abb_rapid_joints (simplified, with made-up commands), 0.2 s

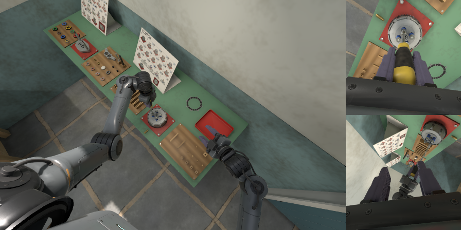R joints -1 6 -12 101 -52 -34 -33, 467 6 1133, 45 72 -54, -79 4 -61, 52. L joints 21 6 24 69 -68 -93 -38, 500 360 1035, -1 0 -100, 99 15 -1, 31. Torso joints 728. Base. Head 31 67. Camera 210 30 1837, 34 20 -92, 52 -86 0
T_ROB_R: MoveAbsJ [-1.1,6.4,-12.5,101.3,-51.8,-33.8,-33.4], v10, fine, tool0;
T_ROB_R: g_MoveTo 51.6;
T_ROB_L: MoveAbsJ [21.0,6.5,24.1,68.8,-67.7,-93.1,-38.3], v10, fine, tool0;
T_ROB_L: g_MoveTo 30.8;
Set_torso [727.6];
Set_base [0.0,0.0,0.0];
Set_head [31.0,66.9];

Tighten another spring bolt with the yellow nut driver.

T_ROB_R: MoveAbsJ [-1.1,6.4,-12.5,101.2,-51.7,-33.8,-33.4], v10, fine, tool0;
T_ROB_L: MoveAbsJ [21.0,7.4,23.1,68.6,-70.2,-92.1,-62.7], v20, fine, tool0;
T_ROB_L: g_MoveTo 0.0;
Set_base [0.0,0.1,0.0];
Set_head [30.9,66.9];
